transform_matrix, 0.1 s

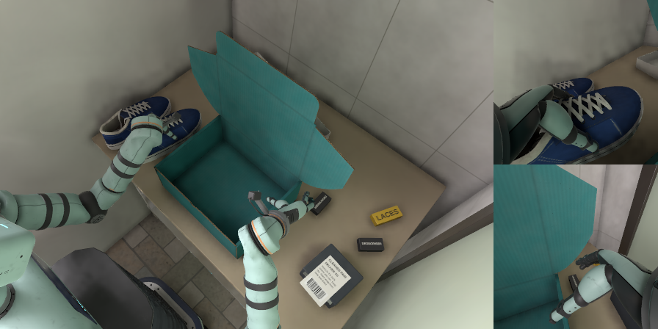R 588 -205 198, 48 52 -71, 73 -68 0, 81, tips 13 -10 103, 18 89 104, 3 90 105. L 554 240 120, 42 -10 -90, -10 -99 6, 79, tips 12 5 104, 18 -87 105, 3 -88 105. Base. Camera 252 -346 990, 37 31 -87, 65 -76 1
right matrix: 0.484 0.730 0.483 0.588 0.517 -0.684 0.515 -0.205 0.706 0.000 -0.708 0.198; gripper: 0.081; thumb: 0.013 -0.010 0.103; index: 0.018 0.089 0.104; middle: 0.003 0.090 0.105
left matrix: 0.903 -0.104 0.417 0.554 -0.069 -0.993 -0.100 0.240 0.424 0.062 -0.903 0.120; gripper: 0.079; thumb: 0.012 0.005 0.104; index: 0.018 -0.087 0.105; middle: 0.003 -0.088 0.105
base: 0.000 0.000 0.000

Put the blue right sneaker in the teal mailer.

right matrix: 0.484 0.730 0.483 0.588 0.517 -0.684 0.515 -0.205 0.706 0.000 -0.708 0.197
left matrix: 0.903 -0.104 0.417 0.554 -0.069 -0.993 -0.098 0.240 0.425 0.060 -0.903 0.124; gripper: 0.065; thumb: 0.016 -0.045 0.099; index: 0.016 -0.060 0.108; middle: 0.003 -0.074 0.105
